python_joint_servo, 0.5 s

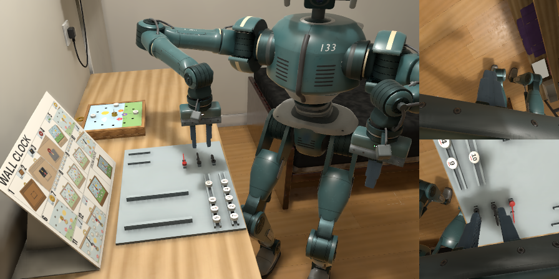R joints 108 53 -108 120 -82 83 28, 387 -207 103, -1 -1 -100, 60 -80 0, 31. L joints 96 59 -86 111 96 -97 -132, 421 260 147, -1 0 -100, -8 -100 0, 0. Torso joints 321. Base. Camera 1197 288 690, -74 -43 -52, -48 87 -3
right.servo_j([1.878, 0.924, -1.879, 2.091, -1.437, 1.445, 0.486])
right.gripper.move(0.031)
left.servo_j([1.674, 1.028, -1.502, 1.937, 1.684, -1.702, -2.304])
left.gripper.move(0.000)
torso.move(0.321)
base.move(0.000, 0.000, 0.000)

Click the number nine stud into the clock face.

right.servo_j([1.755, 0.575, -1.863, 1.851, -1.465, 1.354, 0.596])
left.servo_j([1.674, 1.028, -1.501, 1.938, 1.685, -1.701, -2.303])
